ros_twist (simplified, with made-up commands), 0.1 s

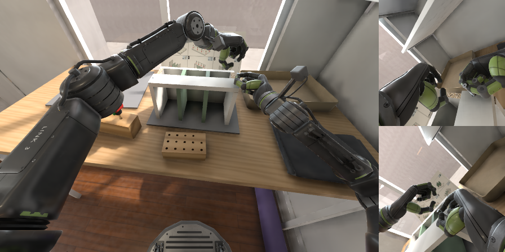R 562 -162 210, 62 79 -3, 79 -62 -5, 0, tips 17 36 106, 19 53 108, 7 44 68, -10 41 61, -21 40 55. L 623 -171 226, 19 -41 -89, -40 80 -45, 7, tips 18 -31 106, 18 -63 108, 6 -44 74, -9 -40 66, -21 -39 59. Base. Head 0 47. Camera 102 -2 453, 68 0 -73, 0 -100 0

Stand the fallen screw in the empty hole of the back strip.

right_twist: {linear: {x: -0.011, y: -0.001, z: -0.008}, angular: {x: 0.00, y: 0.00, z: 0.00}}
right_gripper: {position: 0.000}
right_thumb: {thumb_x: 0.000, thumb_y: 0.000, thumb_z: 0.000}
right_index: {index_x: 0.000, index_y: 0.000, index_z: 0.000}
right_middle: {middle_x: 0.000, middle_y: 0.000, middle_z: 0.000}
right_ring: {ring_x: 0.000, ring_y: 0.000, ring_z: 0.000}
right_little: {little_x: 0.000, little_y: 0.000, little_z: 0.000}
left_twist: {linear: {x: 0.000, y: 0.000, z: 0.000}, angular: {x: 0.00, y: 0.00, z: 0.00}}
left_gripper: {position: 0.007}
left_thumb: {thumb_x: 0.000, thumb_y: 0.000, thumb_z: 0.000}
left_index: {index_x: 0.000, index_y: 0.000, index_z: 0.000}
left_middle: {middle_x: 0.000, middle_y: 0.000, middle_z: 0.000}
left_ring: {ring_x: 0.000, ring_y: 0.000, ring_z: 0.000}
left_little: {little_x: 0.000, little_y: 0.000, little_z: 0.000}
cmd_vel: {linear: {x: 0.000, y: 0.000}, angular: {z: 0.00}}
head: {pan: 0.00, tilt: 0.00}
